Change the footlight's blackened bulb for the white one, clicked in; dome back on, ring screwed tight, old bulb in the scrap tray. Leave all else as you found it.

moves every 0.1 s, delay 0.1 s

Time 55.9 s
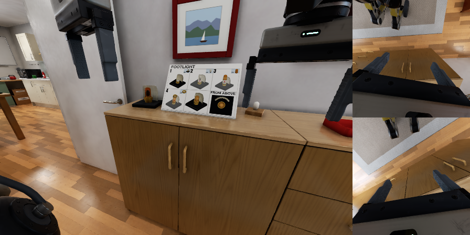C521 R549518303500600500419500559110e566479235 L460504312500600500419500558110e410483273 E536521

hold
R500498500 L500498500
R500494500e500494500 L500494500e500494500
R500488500e500487500 L500488500e499488500
R500483500e500481500 L500483500e499482500
R500478500e500479500 L500478500e500479500
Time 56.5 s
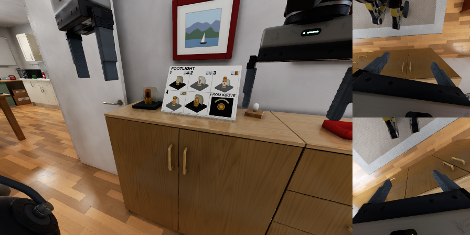C521 R549517303500600500419500559110e565480235 L460504312500600500419500558110e410484273 E536521

R500473500e499479501 L500473500e502476500
R500474500e499479501 L500474500e502477500
R500478500e499479501 L500478500e501478500
R500479500e500479500 L500479500e500479500
R500479500e500479500 L500479500e500479500
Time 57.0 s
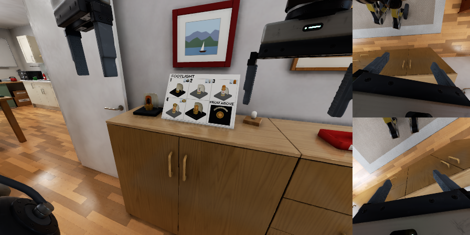C521 R549516303500600500419500559110e565480235 L460502312500600500419500558110e410484273 E536521

R500480500e500479500 L500480500e500480500
R500480500e500479500 L500480500e500480500
R500479500e500479500 L500479500e500479500
R500479500e500479500 L500479500e500479500
R500479500e500479500 L500479500e500479500
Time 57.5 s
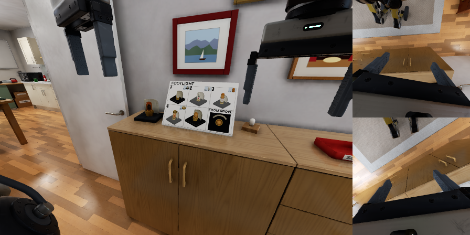C521 R549516303500600500419500559110e565480235 L460502312500600500419500558110e410484273 E536521

R500480500e500479500 L500480500e500479500
R500480500e500479500 L500480500e500479500
R500480500e500479500 L500480500e500480500
R500480500e500479500 L500480500e500480500
R500480500e500479500 L500480500e500480500
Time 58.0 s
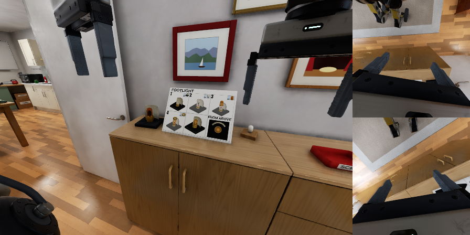C521 R549516303500600500419500559110e565480235 L460502312500600500419500558110e410484273 E536521

R500482500e501479500 L500483500e498481500
R500487500e502481499 L500487500e497483500
R500494500e502489499 L500493500e498490500
L500498500
hold
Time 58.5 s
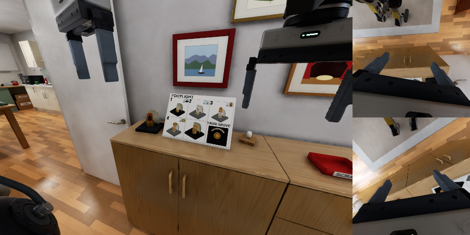C521 R549518303500600500419500559110e566479235 L460504312500600500419500558110e410483273 E536521

hold
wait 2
B502500504
B508500515
B517500531
R500500502 B525501545
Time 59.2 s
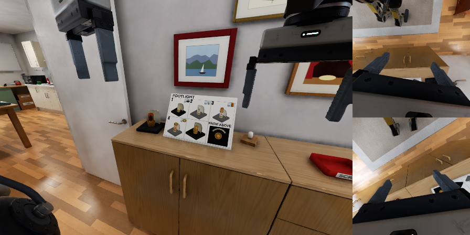C521 R549518303500600500419500559110e566479235 L460504312500600500419500558110e410483274 E536521

L500500502 B531502557
R499500501 L499500501 B535502566
B538502571
R499500501 B539503573
L500500500 B538503571
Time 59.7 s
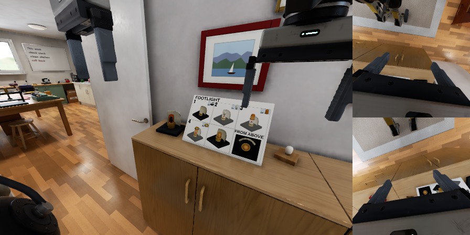C521 R548517303500600500419500559110e565479235 L460504312500600500419500558110e409484273 E536521

B535502566
B530502557
B524501546
R500500499 B517501532
B509500516
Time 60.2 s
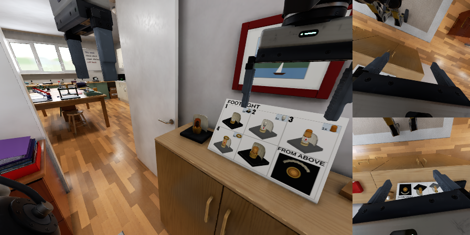C521 R548518303500600500419500559110e565479235 L460504312500600500419500558110e409484273 E536521

R501499498 L501500499 B502500506
B501500507
B503500515
B505500524
B507500532
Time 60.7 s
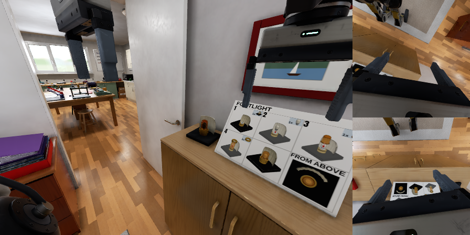C521 R549517303500600500419500559110e566479235 L460504312500600500419500558110e410483274 E536521

L499499500 B509500540
R499500500 B511500547
B512501553
B513501559
L499500500 B514501565
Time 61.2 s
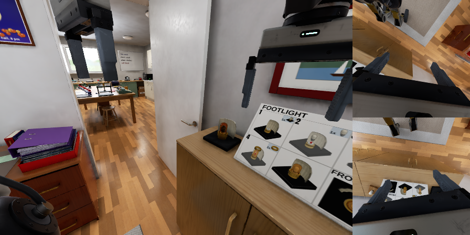C521 R548518303500600500419500559110e565479235 L460504312500600500419500558110e409483273 E536521

B515501570
B516501574
B517501577
B518501580
B518501583
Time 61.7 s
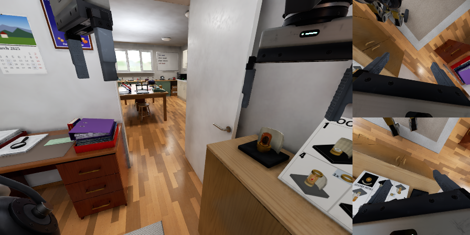C521 R548518303500600500419500559110e565479235 L460504312500600500419500558110e409484273 E536521

R499500501 B518501584
L499500499 B519502584
B519502584
B518501584
B517501582
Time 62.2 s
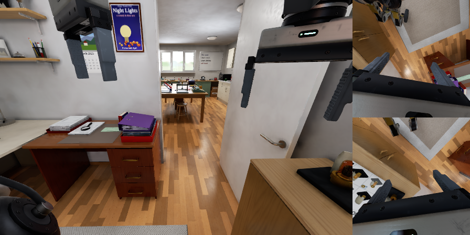C521 R548518303500600500419500559110e565479235 L459504312500600500419500558110e409484273 E536521

B517501579
B517501575
B516501571
L501500500 B515501567
B513501562
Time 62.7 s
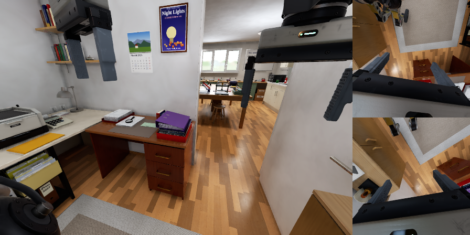C521 R548518303500600500419500559110e565479235 L459504312500600500419500558110e409484273 E536521

B512501556
R501500499 L500500500 B511501549
B510500542
B508500535
B506500528
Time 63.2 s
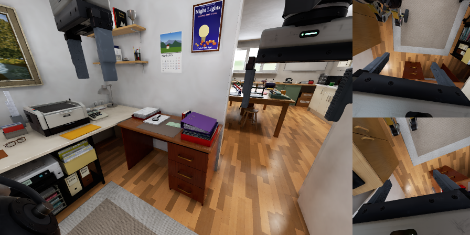C521 R548518303500600500419500559110e565479235 L460504312500600500419500558110e409484273 E536521

L500500500 B504500520
B502500512
R501500499 L501500500
hold
hold
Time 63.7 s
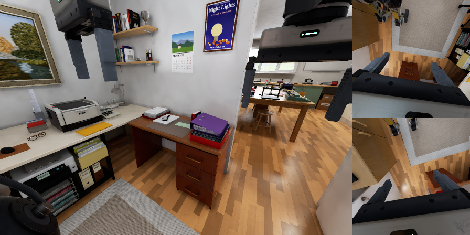C521 R549518303500600500419500559110e565479235 L460504312500600500419500558110e409484273 E536521

hold
hold
E491501
E470503
E440507
E408510
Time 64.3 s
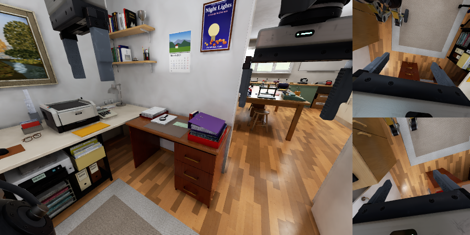C522 R546518305500600500417500556110e565478237 L457504310500600500417500555110e408483270 E534521

E379513
E357515
E344517
E341517
E348516
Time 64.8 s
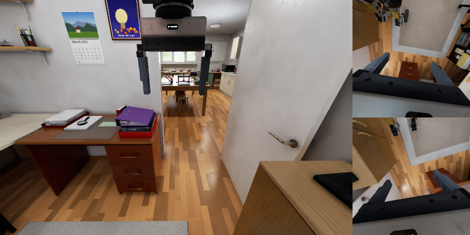C525 R491516316500600500400500496110e546477273 L415502269500600500400500496110e399482207 E498525

E364515
E388512
E419509
hold
hold
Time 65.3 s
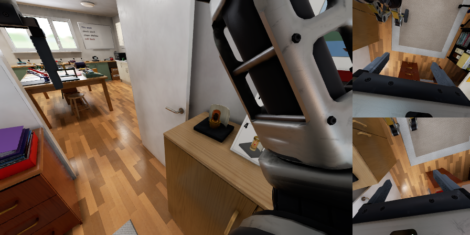C530 R435514289500600500426500433110e505475291 L408500204500600500426500433110e435480147 E458530

hold
hold
hold
hold
hold
R509504510500505500460
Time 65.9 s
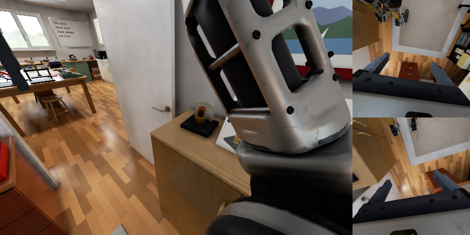C530 R431514284500600500431500428110e501475292 L410500197500600500431500427110e441480142 E454530

R519509521500511500460
R528513531500515500476
R532515535500518500500
R534515536500519500500e536504532
R534516537500519500500e535510536
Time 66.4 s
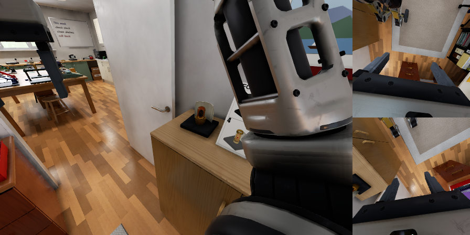C530 R443520298500600500416500446068e513473300 L410500197500600500431500427110e441480142 E454530

R534516538500519500500e534514535
R534516538500519500500e534514528
R534516537500519500500e534517526
R534516537500519499500e533518523
R534516537500519499500e532521523
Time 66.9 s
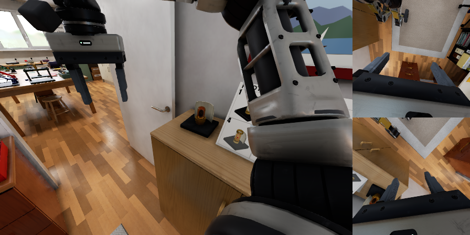C530 R461528318499600500402499479068e531480318 L410500197500600500431500427110e441480142 E454530

R534516537500519500500
R534515537500519500500e532523516
R534515537500519500500e530525514
R534516538500519499500
R534517538501519499500
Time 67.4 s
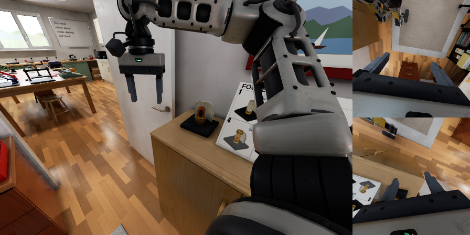C530 R479537338499600499401499515068e548492328 L410500197500600500431500427110e441480142 E454530

R534516537501519500500e525525508
R534516537500519500500
R534516538500519500500
R534516538500519499500
R534516537500519499500e516522503
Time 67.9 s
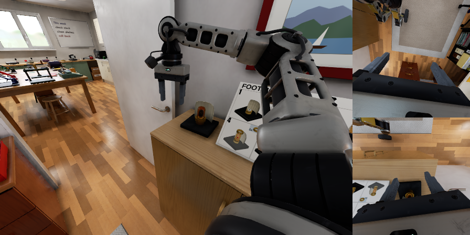C530 R497546358499600499412500548068e562505332 L410500197500600500431500427110e441480142 E454530

R534516537501519500500
R534516537501519500500
R534516537500519500500
R534516537500519500500
R534516538501519499500
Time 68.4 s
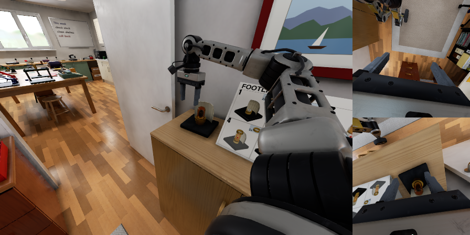C530 R515555379499600499435500576068e568515333 L410500197500600500431500427110e441480142 E454530

R534516538501518499500
R532515536500518500500
R527513530501515500500
R519509522501511500500e494506504
R510504512e496506503
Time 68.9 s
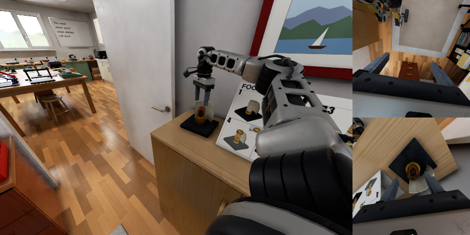C530 R532563397500600500462500592068e567518334 L410500197500600500431500427110e441480142 E454530

hold
hold
hold
hold
R499513499500501500500
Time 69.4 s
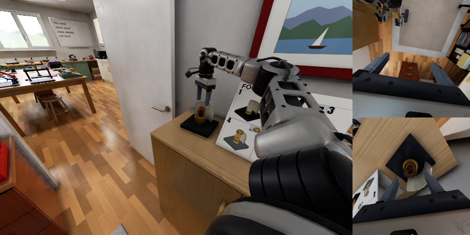C530 R533563399500600500464500593068e566519335 L410500197500600500431500427110e441480142 E454530

R499526499
R500535499
R500537498
R500533498
R500526499
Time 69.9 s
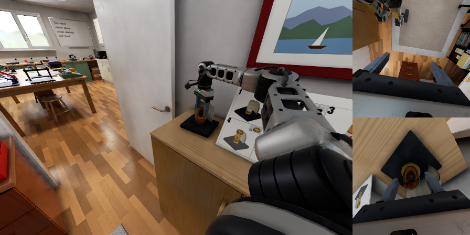C530 R533578398500600500465500594068e568524335 L410500197500600500431500427110e441480142 E454530

R500521500
R500518500
R500511500
hold
hold
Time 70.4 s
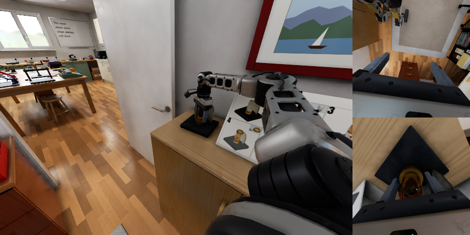C530 R533587398500600500465500594068e569527335 L410500197500600500431500427110e441480142 E454530

hold
hold
R500500500500503499500
R500500500500520499500
R500500500500538500500
R500500500500547501500
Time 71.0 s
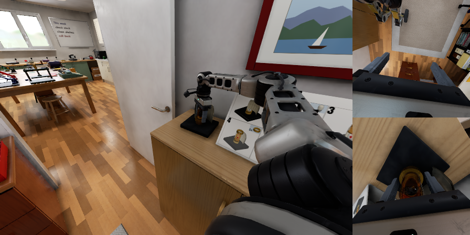C530 R533587398501600500484500599068e569527335 L410500197500600500431500427110e441480142 E454530

R500500500500549500500
R500500500500550500500
R500499500500547500500
R500500500500529500500
R500500500500511500500
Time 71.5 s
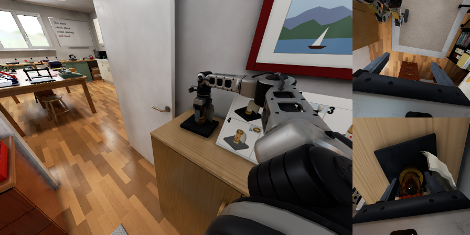C530 R533587398500600500564500577068e569527335 L410500197500600500431500427110e441480142 E454530

hold
R500500500500500500477
hold
hold
hold
R500500500500496500500
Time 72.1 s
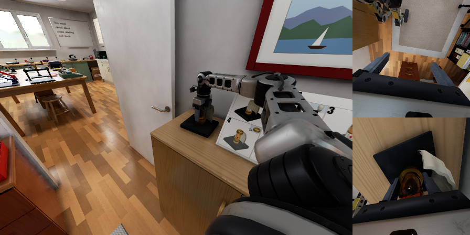C530 R533587398500600500567500574058e569527336 L410500197500600500431500427110e441480142 E454530

R500500500500479500500
R500500500500460500500
R500500500500451500500
R500500500500450500500e499498501
R500500500500450500500
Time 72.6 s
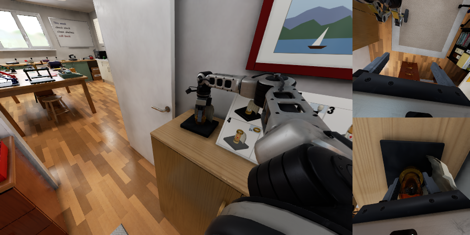C530 R533587398500600500525500597058e569528335 L410500197500600500431500427110e441480142 E454530

R500500500500450500500
R500500500500450500500
R500500500500450500500
R500500500500449500500
R500500500500449500500
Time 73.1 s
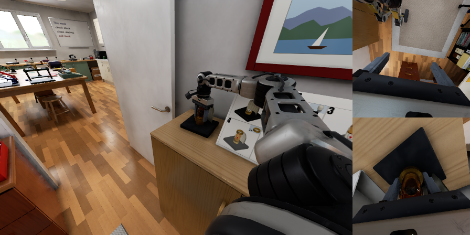C530 R533587398500600500438500578058e569528335 L410500197500600500431500427110e441480142 E454530

R500500500501450500500e500499501
R500500500501450500500
R500500500500449500500
R500500500500453499500
R500500500500470499500
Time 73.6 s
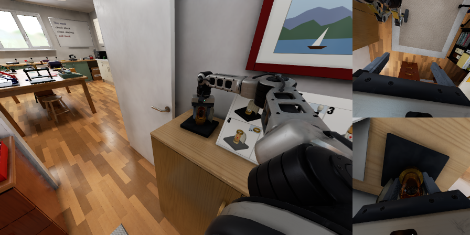C530 R533587398500600500400500497058e569529335 L410500197500600500431500427110e441480142 E454530

hold
hold
hold
R500500500500500500510
hold
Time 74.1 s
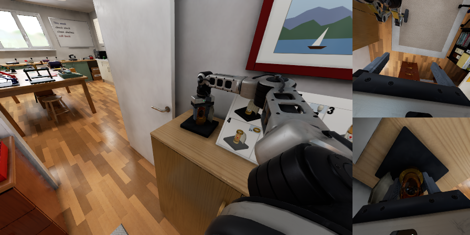C530 R533587398500600500404500471058e569529335 L410500197500600500431500427110e441480142 E454530

hold
hold
R500500500500512499500
R500500500500533500500
R500500500500548500500e499496500
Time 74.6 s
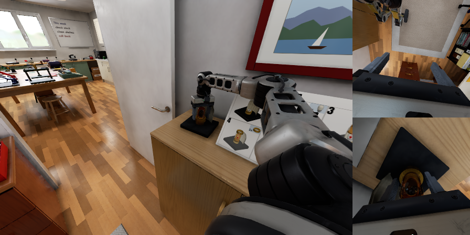C530 R533587398500600500401500483068e569529335 L410500197500600500431500427110e441480142 E454530

R500500500500553500500
R500499501500554500500
R500500500500555500500
R500500500500555500500
R500500500500554501500
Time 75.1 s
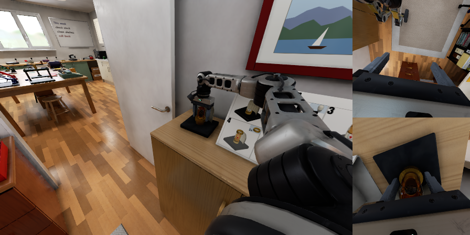C530 R533587398501600500431501573068e569528336 L410500197500600500431500427110e441480142 E454530

R501500500501554501500
R500501500500554500500e500497499
R500500500500554500500
R499499500500554500500
R500500500500554500500
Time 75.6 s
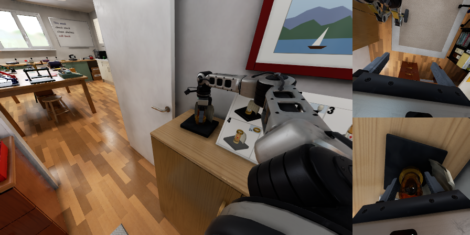C530 R533587398500600500524500597068e569527335 L410500197500600500431500427110e441480142 E454530

R500501500500554500500
R500500500500554500500
R500500500500554500500
R501500500500554500500
R500500500500554501500
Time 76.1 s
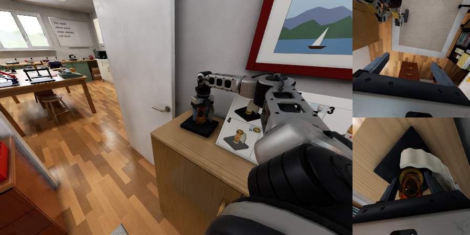C530 R533587398501600500595499533068e569528336 L410500197500600500431500427110e441480142 E454530

R500500500501554500500
R500500500500554500500
R500500500500554500500
R500500500500554500500e499497500
R500500500500554500500
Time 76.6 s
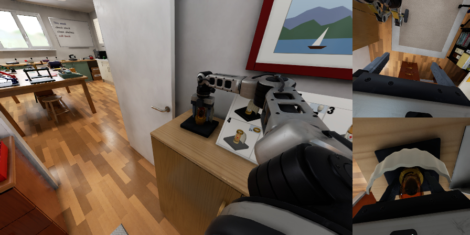C530 R533587398501600500579500438068e569529335 L410500197500600500431500427110e441480142 E454530

R500499500500554501500
R500500500500554501500
R500501500500554500500
R500500500500554500500
R500500500500554500500e499496500
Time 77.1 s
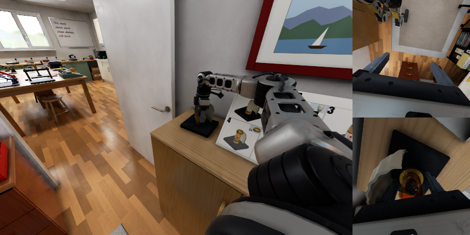C530 R533587398500600500491500400068e569528335 L410500197500600500431500427110e441480142 E454530

R500500500500542500500
R500499500500521500500
R500500500
hold
R500500500500500500477
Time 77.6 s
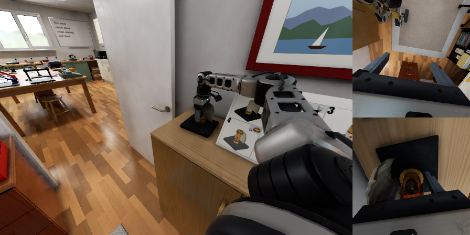C530 R533587398501600500445500416068e569527335 L410500197500600500431500427110e441480142 E454530

hold
hold
hold
R500500500500488500500
R500500500500467500500
R500500500500451500500
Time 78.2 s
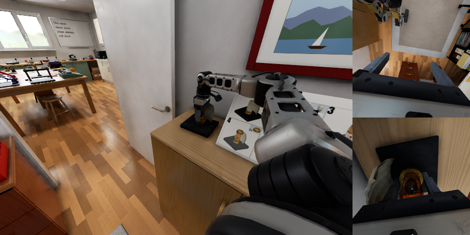C530 R533587398501600500451500413058e569527335 L410500197500600500431500427110e441480142 E454530

R500500500500446500500
R500499500500446500500
R500499500500446500500
R500500500500446500500
R500500500500446500500e499497500
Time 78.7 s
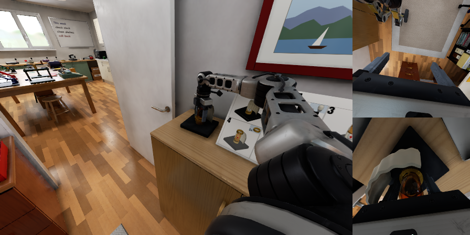C530 R533587398500600500542500409058e569528335 L410500197500600500431500427110e441480142 E454530

R500500500500446499500
R500500500500446499500
R500500500500446499500
R500499500500446499500
R500499500500446499500
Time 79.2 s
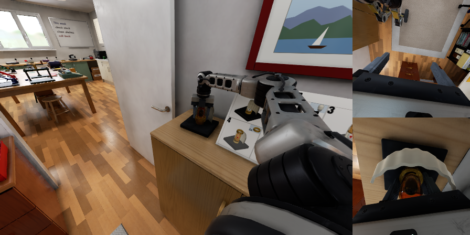C530 R533587398500600500599500486058e569528335 L410500197500600500431500427110e441480142 E454530

R500499500500445499500
R500500500500445499500
R500500500500446499500e499498500
R500500500501446499500
R500500500501446499500
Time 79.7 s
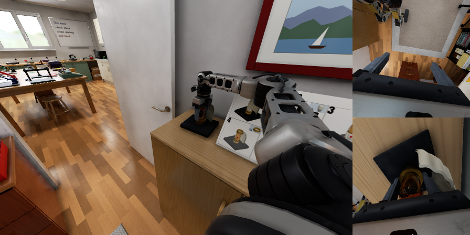C530 R533587398500600500565501576058e569529335 L410500197500600500431500427110e441480142 E454530

R500500500501446499500
R500499500501446499500
R500499500501446499500
R500499500501445500500e501497499
R500500500501445500500
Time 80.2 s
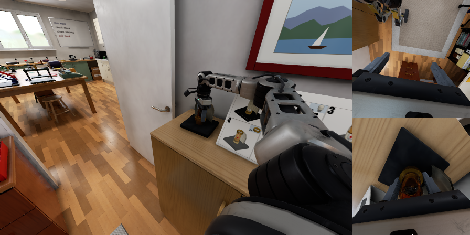C530 R533587398500600499472501596058e569529335 L410500197500600500431500427110e441480142 E454530

R500500500501446500500
R500500500501446500500
R500499500501446500500
R500499500500446500500
R500499500500446500500
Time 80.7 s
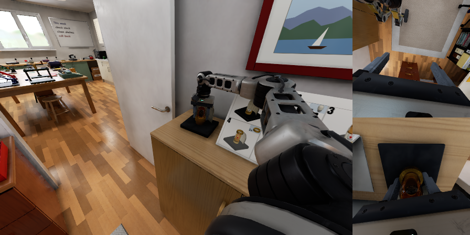C530 R533587398501600500404501528058e569529335 L410500197500600500431500427110e441480142 E454530

R500500500500458500500
R500500500500479500500
hold
hold
R500500500500500500510
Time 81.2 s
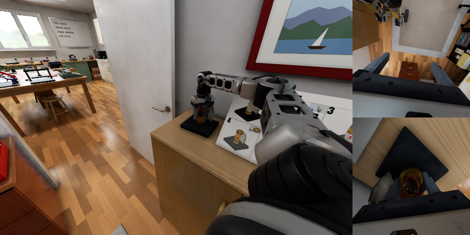C530 R533587398500600500405500470058e569530335 L410500197500600500431500427110e441480142 E454530

hold
hold
hold
R500500500500504500500
R500500500500522500500e499496500
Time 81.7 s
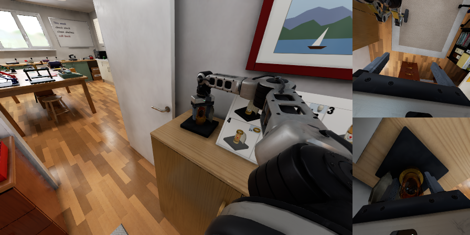C530 R533587398500600500404500471068e569530335 L410500197500600500431500427110e441480142 E454530

R500500500500542500500
R500499500500552500500
R500500500500554501500
R500500500500554501500
R500500500500554500500
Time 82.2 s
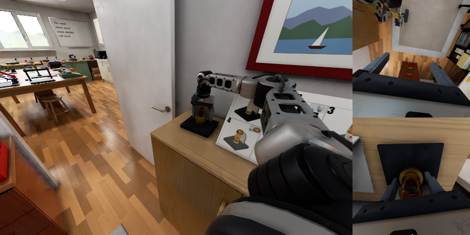C530 R533586398500600500413500549068e569529335 L410500197500600500431500427110e441480142 E454530

R500500500500554500500
R500500500500554500500e500497499
R501500500500554500500
R500500500500554500500
R500500500500554500500
